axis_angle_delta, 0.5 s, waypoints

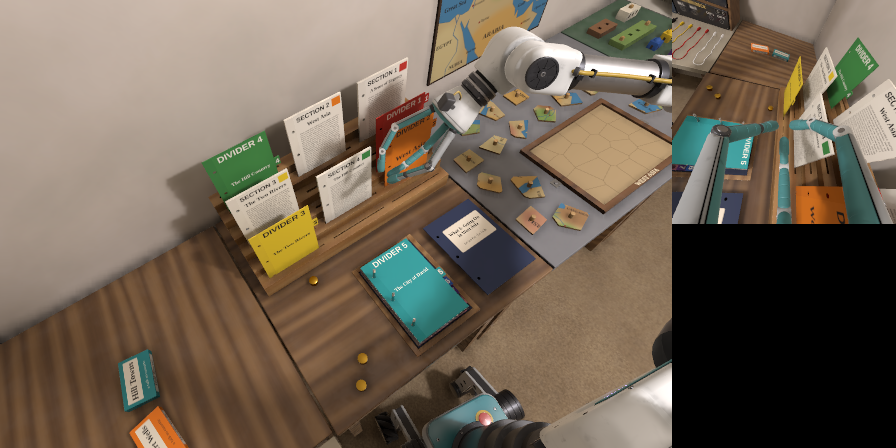R 551 23 1021, 4 77 -64, 98 -14 -11, 20, tips 0 -16 200, 14 8 200, -14 9 199. Base. Camera 125 276 1607, 52 -15 -84, -41 -91 -9

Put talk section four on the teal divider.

position: 8.5 5.1 1.1; rotation: -0.01 -0.86 0.52 16.1; gripper: 2.0; thumb: 0.0 0.0 0.0; index: 0.0 0.0 0.0; middle: 0.0 0.0 0.0
